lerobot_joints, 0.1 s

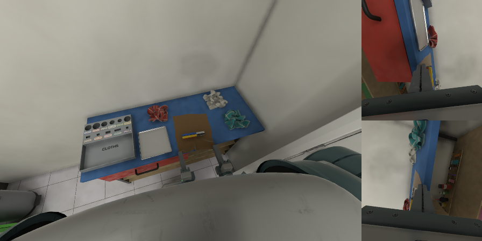R joints -36 31 -29 107 -100 -41 30, 346 -281 791, 98 -3 -22, -22 0 -98, 2. L joints 3 8 -90 91 -73 -89 6, 345 -62 795, 97 1 -25, 25 0 97, 2. Torso joints 845. Base. Head -12 58. Camera 118 -16 1556, 52 -11 -85, -21 -98 0
{"right_j1.pos": -35.6, "right_j2.pos": 31.1, "right_j3.pos": -29.4, "right_j4.pos": 106.7, "right_j5.pos": -99.7, "right_j6.pos": -41.0, "right_j7.pos": 29.7, "right_grip.pos": 1, "left_j1.pos": 2.9, "left_j2.pos": 8.0, "left_j3.pos": -90.0, "left_j4.pos": 91.5, "left_j5.pos": -72.5, "left_j6.pos": -88.7, "left_j7.pos": 6.0, "left_grip.pos": 1, "t1.pos": 845.2, "forward.pos": 0.0, "left.pos": 0.0, "turn_left.pos": 0.0, "pan.pos": -12.0, "tilt.pos": 58.1}

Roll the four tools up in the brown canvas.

{"right_j1.pos": -38.7, "right_j2.pos": 32.9, "right_j3.pos": -25.0, "right_j4.pos": 116.2, "right_j5.pos": -79.1, "right_j6.pos": -34.5, "right_j7.pos": 10.2, "right_grip.pos": 0, "left_j1.pos": 3.5, "left_j2.pos": 9.1, "left_j3.pos": -88.5, "left_j4.pos": 98.4, "left_j5.pos": -65.9, "left_j6.pos": -88.5, "left_j7.pos": 0.0, "left_grip.pos": 0, "t1.pos": 845.2, "forward.pos": 0.1, "left.pos": 0.1, "turn_left.pos": 0.0, "pan.pos": -12.0, "tilt.pos": 58.1}
